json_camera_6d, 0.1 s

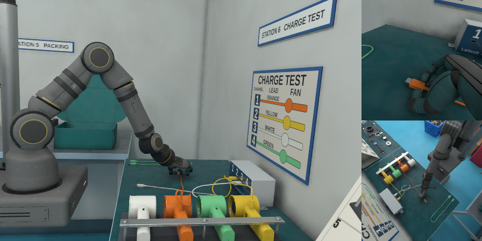R -3 206 1062, -5 72 69, 100 3 4, 10, tips 15 22 90, 15 53 89, 5 37 63. Base. Camera 356, 5 -99 -14
{"arm": {"position": [-0.003, 0.206, 1.062], "rotation": [-0.009, -0.691, 0.723, 0.998, 0.034, 0.044], "gripper": 0.010, "thumb": [0.015, 0.022, 0.090], "index": [0.015, 0.053, 0.089], "middle": [0.005, 0.037, 0.063]}, "base": [0.000, 0.000, 0.000]}

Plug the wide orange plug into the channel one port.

{"arm": {"position": [-0.002, 0.207, 1.062], "rotation": [-0.003, -0.688, 0.726, 0.998, 0.044, 0.046], "gripper": 0.015, "thumb": [0.014, 0.022, 0.091], "index": [0.012, 0.063, 0.095], "middle": [0.005, 0.037, 0.063]}, "base": [0.000, 0.000, 0.000]}
